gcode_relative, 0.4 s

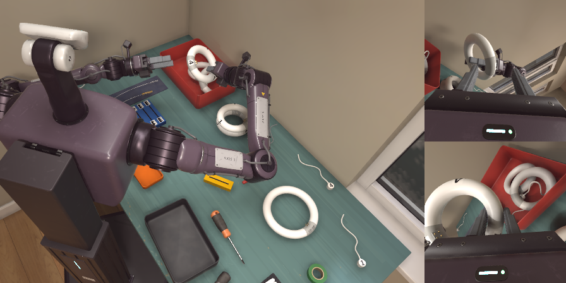R 604 -245 216, 56 63 -54, 21 -74 -64, 31. L 529 -88 287, 35 -92 17, -58 -7 81, 65. Base. Camera -386 -398 1134, 58 7 -81, 23 -97 8

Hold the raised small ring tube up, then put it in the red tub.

T1 G91 G1 X2.3 Y10.5 Z5.6 A2.5 B-0.8 C0.0 S0.0
T2 G91 G1 X1.9 Y-10.3 Z-5.3 A-2.6 B-0.1 C0.2 S64.9
